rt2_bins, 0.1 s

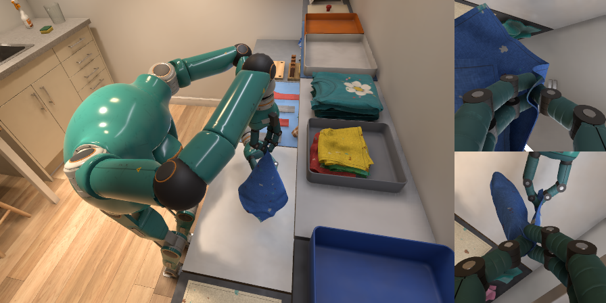R 488 -41 368, 11 1 -99, 64 77 8, 0, tips 0 -7 144, 12 2 147, -12 3 146. L 504 -13 193, 55 -78 -31, 82 58 0, 0, tips 0 7 146, 12 -3 147, -12 -1 147. Base. Camera 526 -557 877, -20 67 -71, 97 22 -7

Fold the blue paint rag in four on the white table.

0 128 128 128 128 128 128 254 128 128 128 128 128 128 128 128 128 128 128 128 128 128 128 254 128 128 128 128 128 128 128 128 128 128 128 128
